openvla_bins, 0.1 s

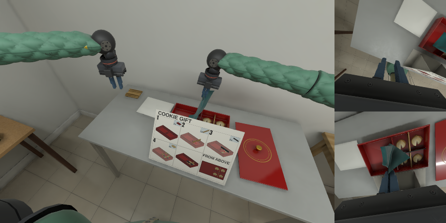R 206 -91 775, -8 68 73, 94 30 -18, 2. L -249 -128 697, 1 69 72, 99 10 -10, 24. Base. Head 9 46. Camera 1566, 0 -69 -72

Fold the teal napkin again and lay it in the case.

124 122 124 127 130 126 0 128 128 128 128 128 128 55 128 128 128 128 128
